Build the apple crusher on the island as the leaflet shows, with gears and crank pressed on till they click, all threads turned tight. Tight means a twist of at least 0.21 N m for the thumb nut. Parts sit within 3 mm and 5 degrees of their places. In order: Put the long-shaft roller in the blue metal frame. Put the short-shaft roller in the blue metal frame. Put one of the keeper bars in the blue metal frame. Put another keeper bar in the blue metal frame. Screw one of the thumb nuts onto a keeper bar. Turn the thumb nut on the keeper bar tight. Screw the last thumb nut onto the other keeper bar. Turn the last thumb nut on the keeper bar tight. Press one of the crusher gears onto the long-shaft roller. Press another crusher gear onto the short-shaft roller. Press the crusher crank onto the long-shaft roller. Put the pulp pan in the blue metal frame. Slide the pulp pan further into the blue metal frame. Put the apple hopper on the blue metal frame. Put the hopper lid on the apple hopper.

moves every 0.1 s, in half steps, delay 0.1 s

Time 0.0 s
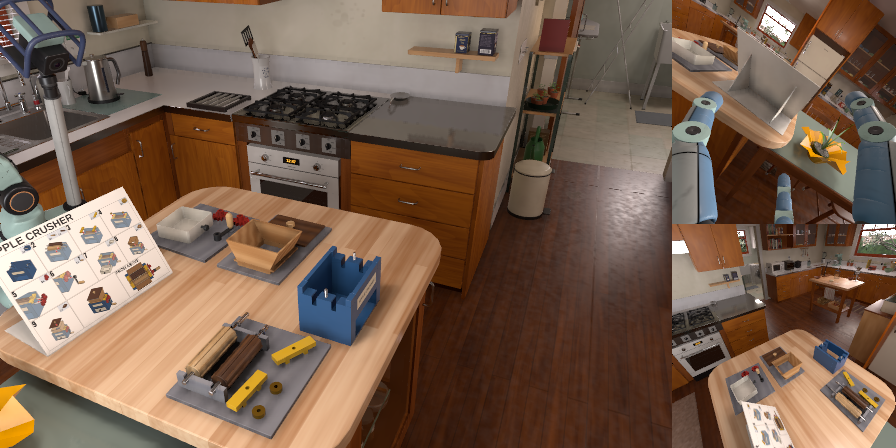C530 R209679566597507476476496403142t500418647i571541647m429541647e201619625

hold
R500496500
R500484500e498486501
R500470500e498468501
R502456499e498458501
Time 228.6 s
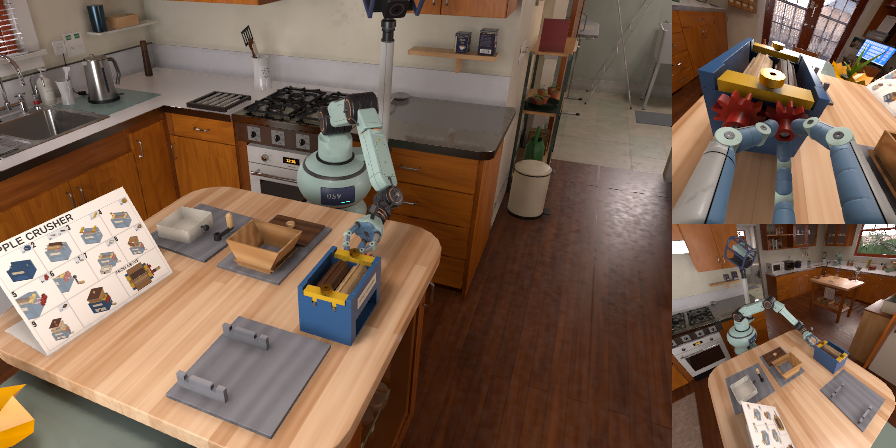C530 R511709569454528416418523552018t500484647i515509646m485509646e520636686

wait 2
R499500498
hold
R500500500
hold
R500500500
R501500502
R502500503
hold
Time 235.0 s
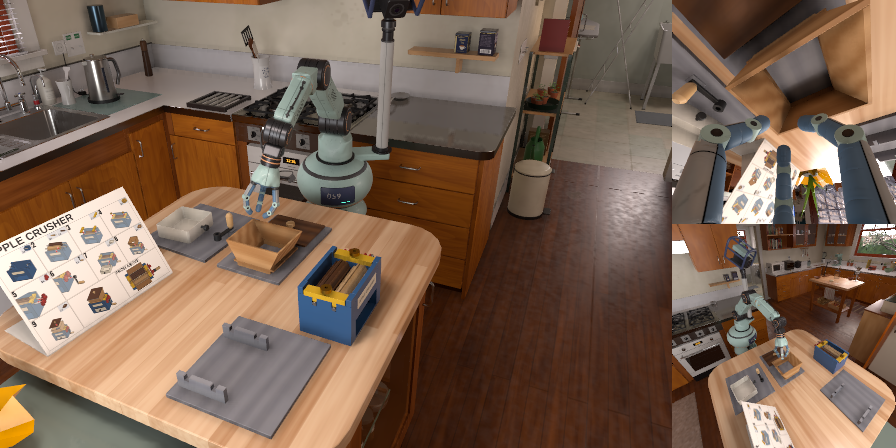C530 R436694609471594482503482402037t500473647i523513647m477513646e480611701

R450502523497576492500
R447502525497576492500
R444502525497576492500
R442504526496576491500
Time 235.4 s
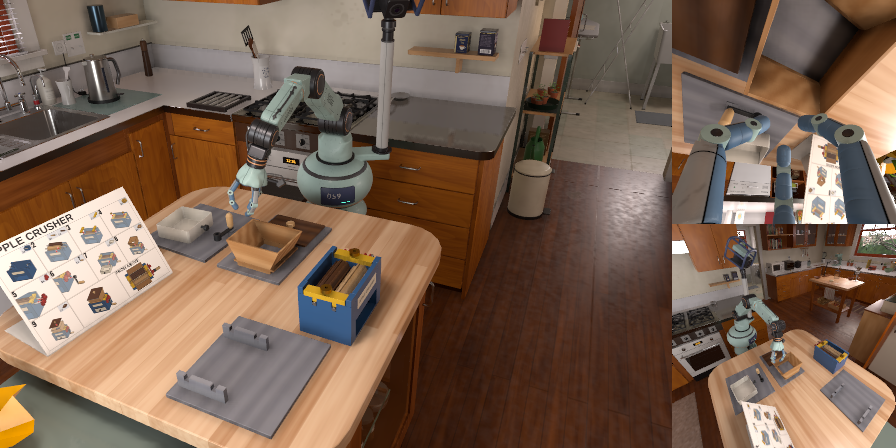C530 R423694616470596499442481421037t500473647i523513647m477513646e472619697

R444508527495574489500
R442512529494574487500
R442514529490574485500
R440520530489572484500
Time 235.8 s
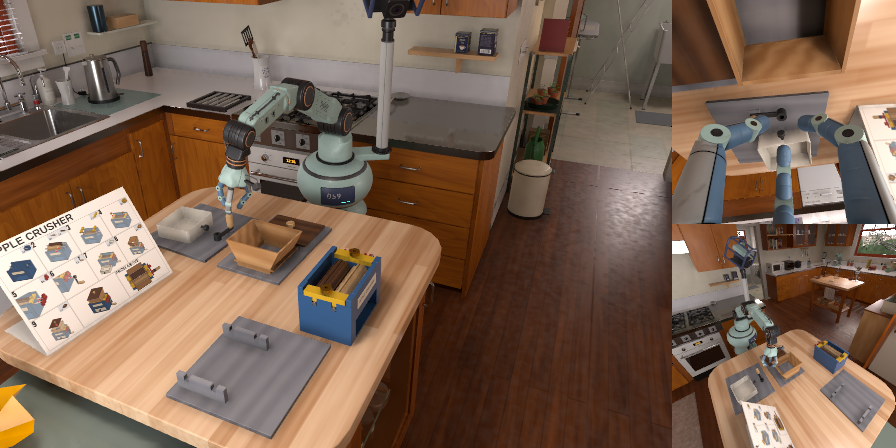C530 R412696621480598508410485459037t500473647i523513647m477513646e465626695

R441524531487570482500
R446536528486564483500
R454542525487554485500
R471542518490534490500
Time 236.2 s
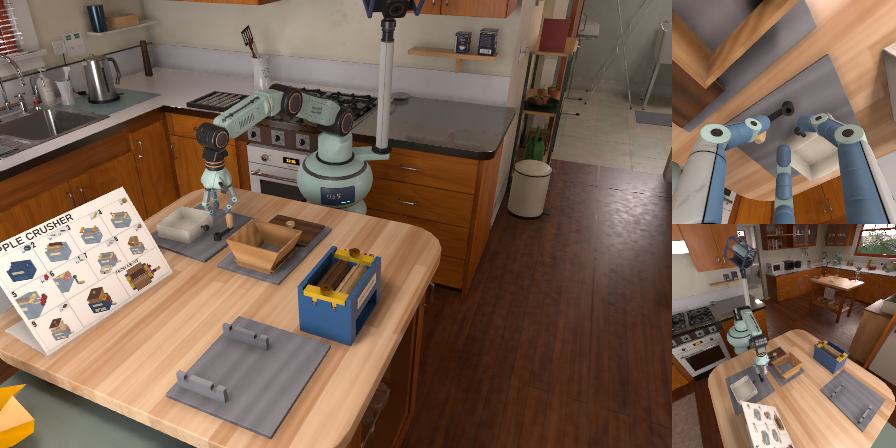C530 R401703628496600504400495509037t500473647i523513647m477513646e453632697

R484536509494518495500
R495522503496508498500
R498508501
hold
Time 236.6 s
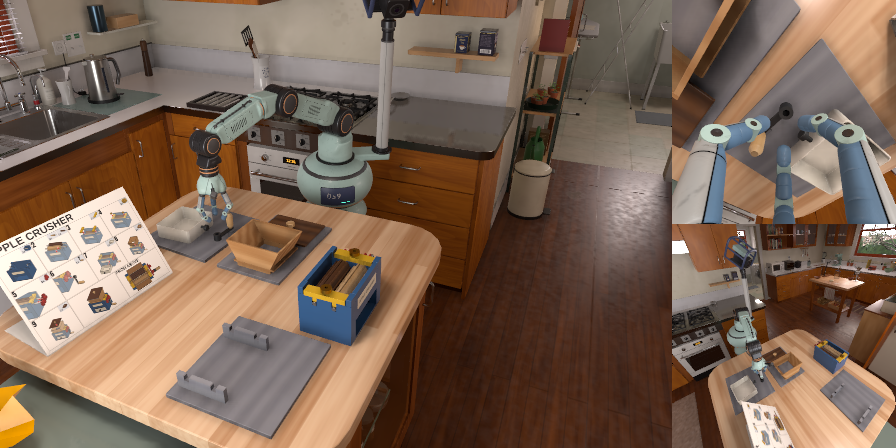C530 R398709629500600500402500522037t500473647i523513647m477513646e449633699

hold
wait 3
R497524502
R495550503
R493564505
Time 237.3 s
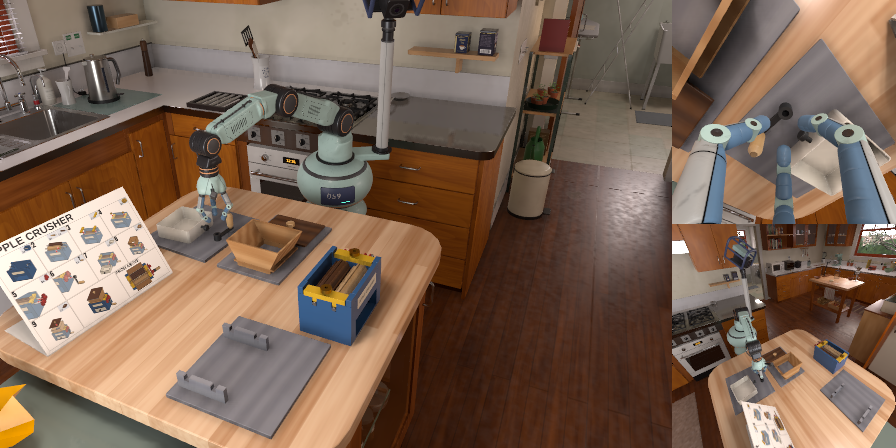C530 R398712630500600500402500522037t500473647i523513647m477513646e449634698

R496564505
R498552504
R498538501
R500528500
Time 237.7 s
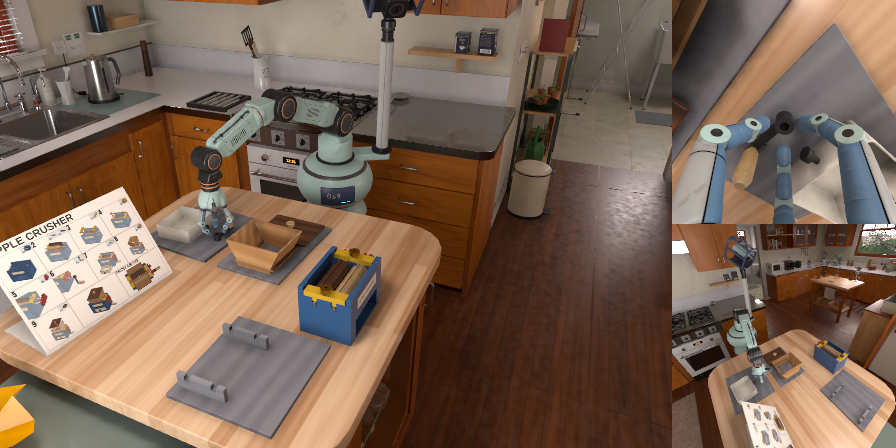C530 R397724631500600500402500522037t500473647i523513647m477513646e447638697

R500520500
R500510500
hold
hold
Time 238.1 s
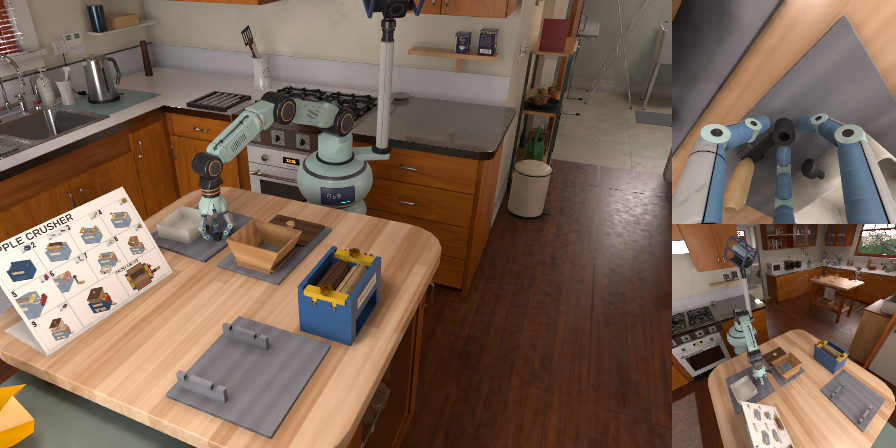C530 R397728631500600500402500521037t500473647i523513647m477513646e447639697

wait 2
Rt500506500i495497500m504498500
hold
Rt500506500i495497500m504498500
Rt500506500i495497500m504498500
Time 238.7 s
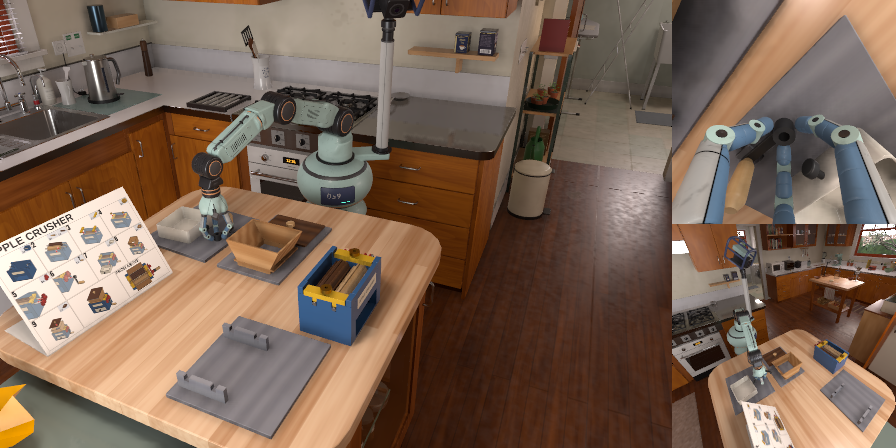C530 R397728631500600500402500521028t500479647i519511647m480511647e447639697

Rt500506500i495497500m504498500
Rt500506500i495497500m504498500
Rt500502499i498499499m501499500
Rt500507497i491494495m508495496
Rt500512493i484490490m515491491
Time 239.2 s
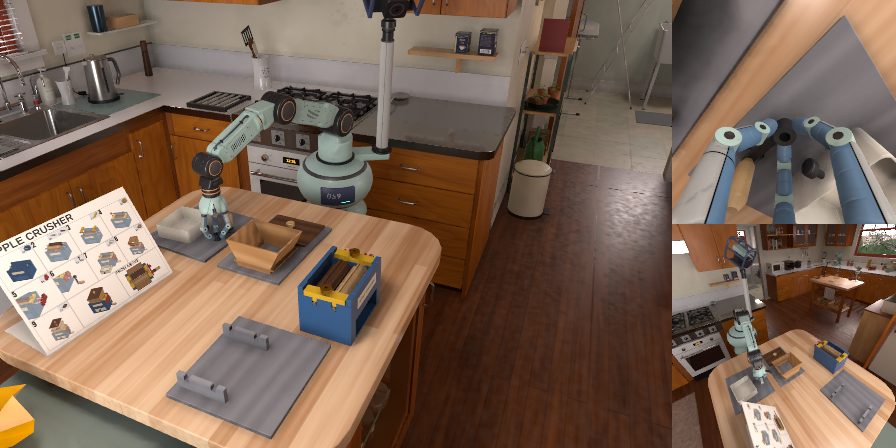C530 R397728631500600500402500521022t500482647i517510648m482510647e447639697

Rt500516491i480488487m520489488
R500496500m519490489
R500486500t500515493m518490490
R500476500i481488489
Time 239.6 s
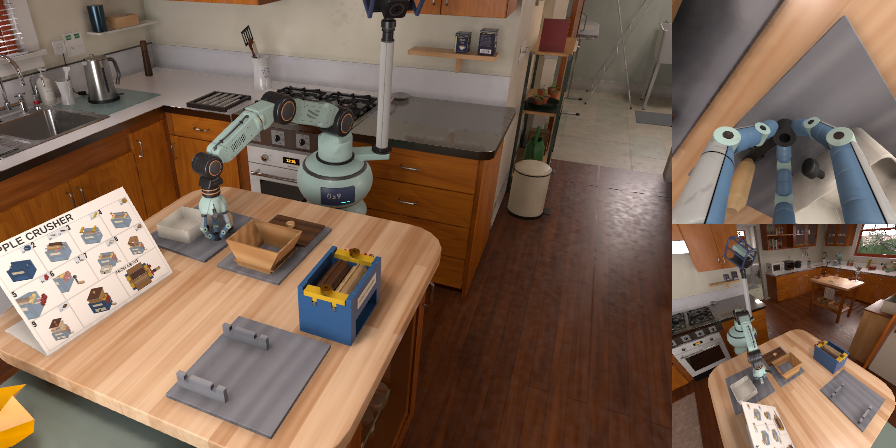C530 R397727631500600500402500521019t500484646i515509646m484509646e447638697

R500472500
R503460498503496500500
R511440495507490503500
R524426488509476506500
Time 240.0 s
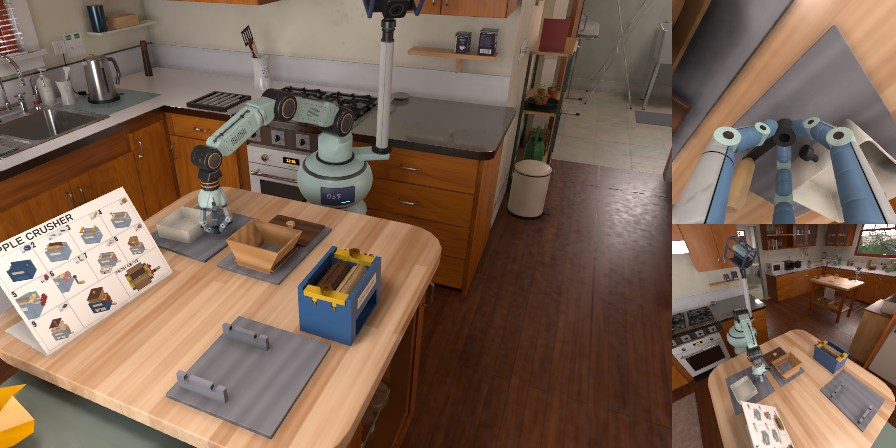C530 R398718630499600502402499518019t500484646i515509646m484509646e449635698

R538420485512458511500
R551422479516442513500
R559426476519432513500
R562432474518428515500
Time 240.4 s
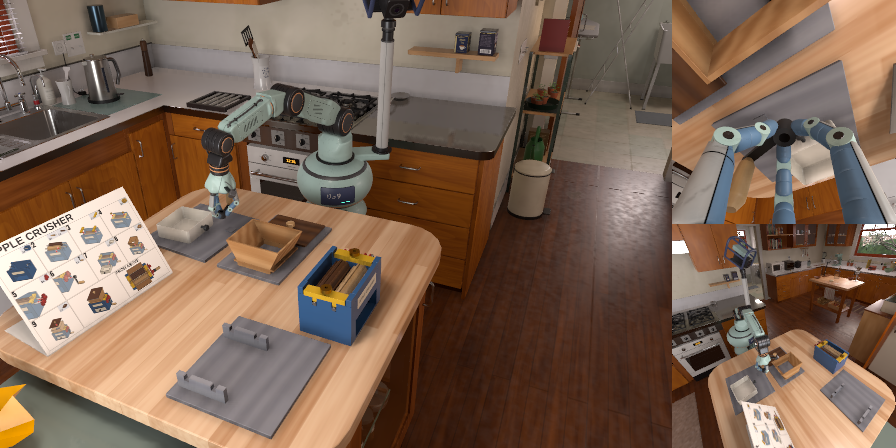C530 R406703627490599509402491484019t500484646i515509646m484509646e455631696

R563438475515426514500
R563444478514426512500
R563448478512424511500
R560452477510424508500
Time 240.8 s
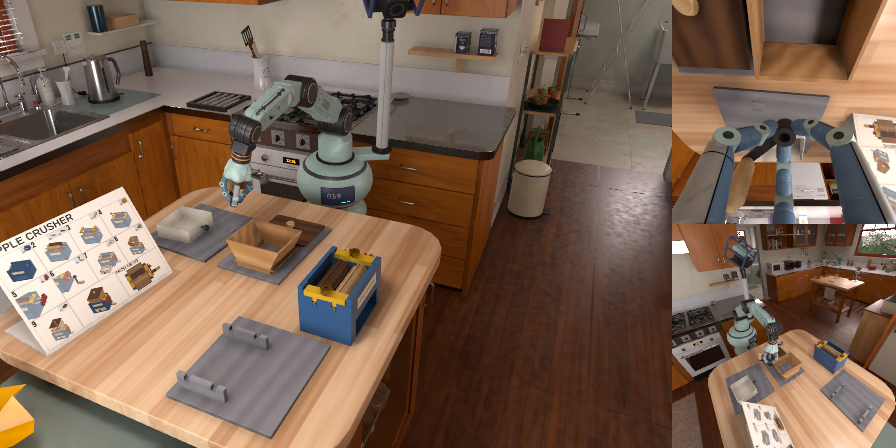C530 R419690621474596509426487434019t500484646i515509646m484509646e467623695

R561454479509424506500
R559456480506424505500
R557460480505424507500
R557462480503422505500
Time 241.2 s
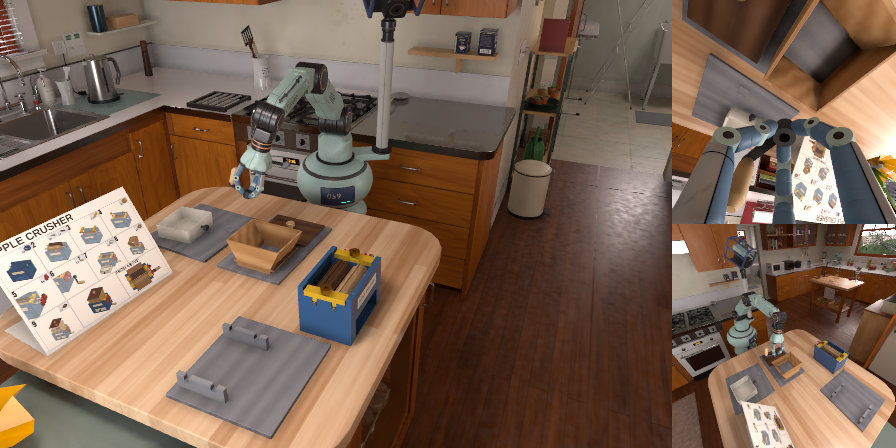C530 R433679615467594496483489402019t500484646i515509646m484509646e479611701

R558464481505422504500
R556466483506424505500
R557468480506422505500
R555470481507422507500
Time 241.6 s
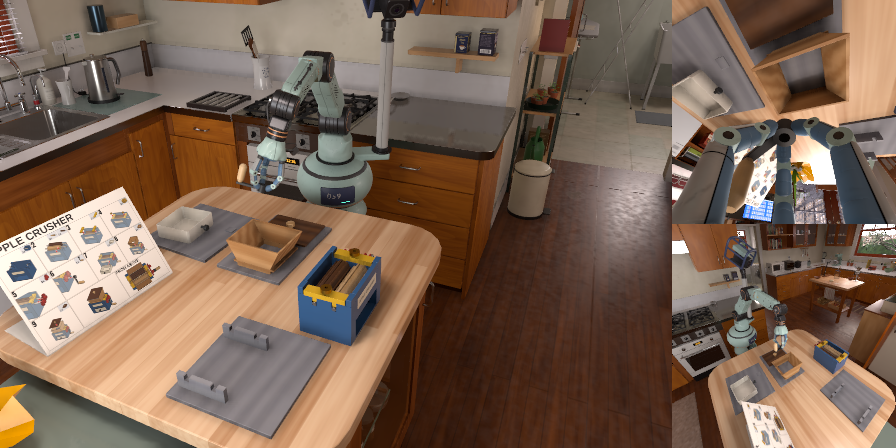C530 R444672611470594483533493406019t500484646i515509646m484509646e483605706

R555472481507422510500
R555474481508424511500t500515492i482488489
R555474481510424515500
R557474480511424519500m519491489
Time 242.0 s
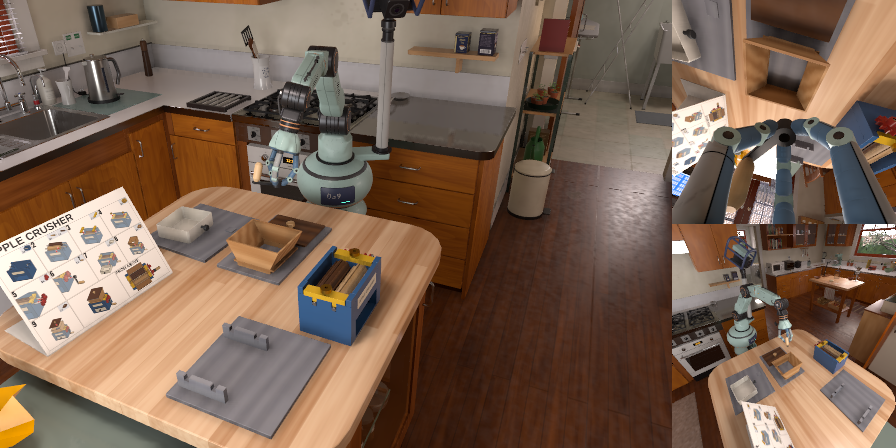C530 R456666607476593473579503439019t500484646i515509646m484509646e487602709

R556478483512426524500
R556482483512428528500
R556482483515430531500
R555484481514434534500
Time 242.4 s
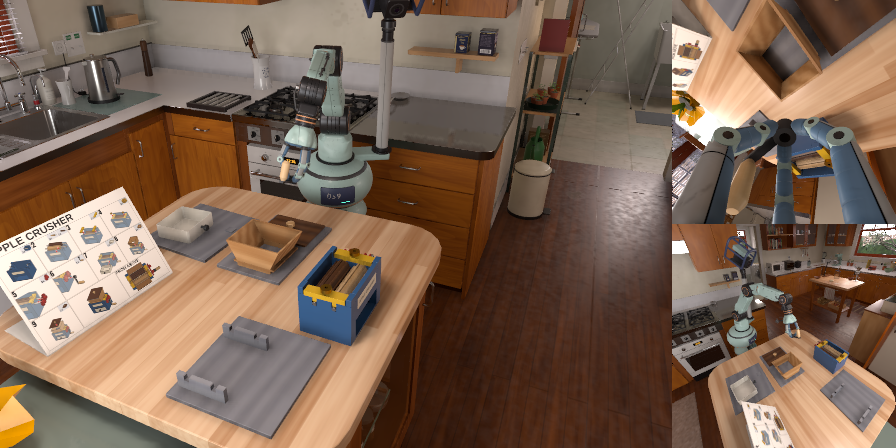C530 R470661602474591468596526497019t500484646i516509646m484510646e493602709

R555488481515436538500
R556488483515438543500
R556492483516440547500
R555494484516444550500
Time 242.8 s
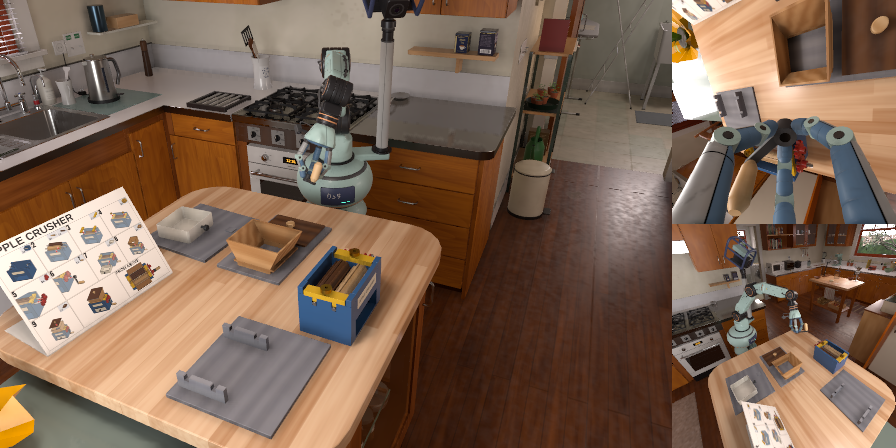C530 R480659598464587465579548538019t500484646i516508646m485510646e498603708

R555496484515446553500m517489490
R553498485515450556500
R553502485513452557500
R554504487513452560500
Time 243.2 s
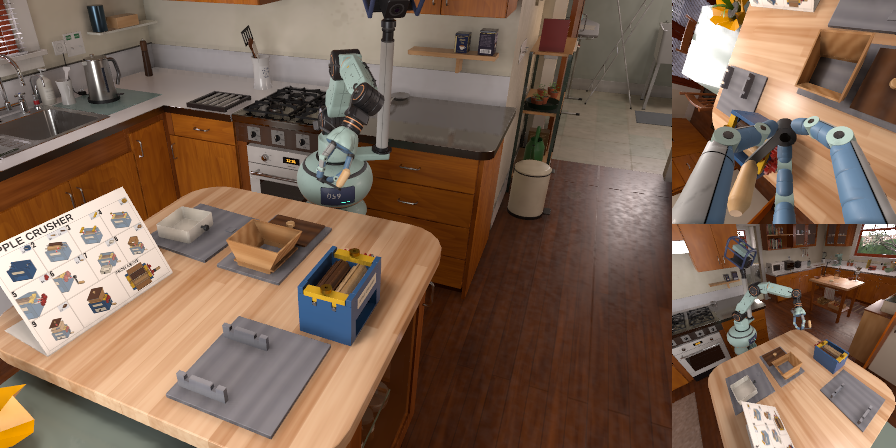C530 R493658594445571456527565571019t500484646i516508646m485510646e509605707

R554508487514454561500
R553512485513456564500
R552516483510460564500
R555518484509460565500
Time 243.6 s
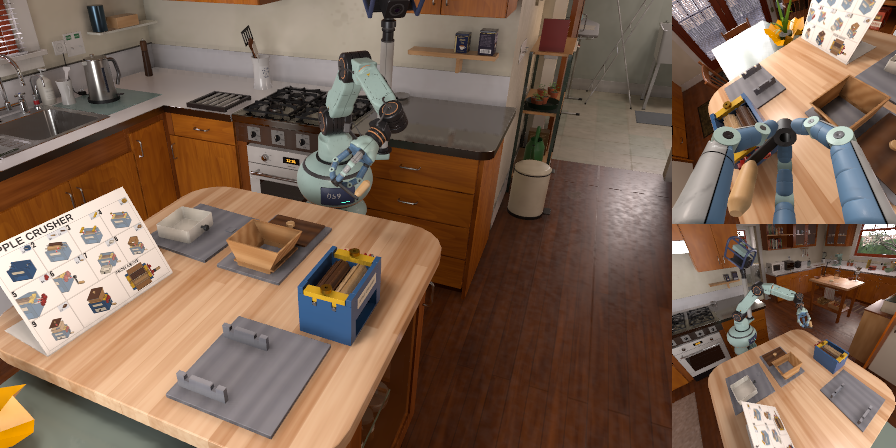C530 R502659591435551444478559578019t500484646i516508646m485510646e515606707

R555526484510460566500
R553532482510462566500i480490489
R555544481510464566500
R554558479510464566500
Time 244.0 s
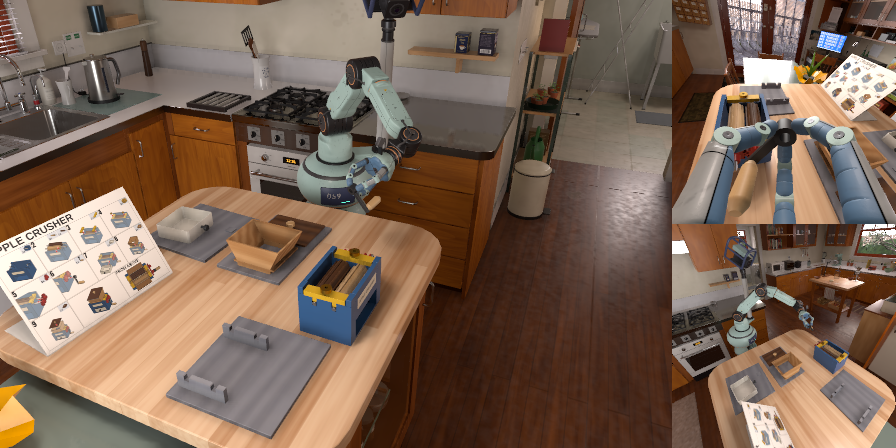C530 R514665586435523427434530569019t500484646i516509646m484510646e522611704

R556580475510462566500
R550598474510466559500
R540616477509472548500
R527618479507478531500
